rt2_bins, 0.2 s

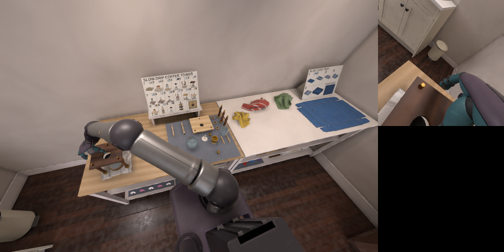R 496 565 203, 3 -2 -100, 2 100 -2, 93, tips 15 -6 124, 24 102 125, 7 102 125, -10 40 66, -21 39 60. Base. Camera 13 134 918, 57 -19 -80, -32 -95 0

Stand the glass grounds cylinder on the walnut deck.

0 128 97 131 128 128 121 64 128 131 128 128 122 128 128 125 128 128 128 128 128 128 128 128 128 128
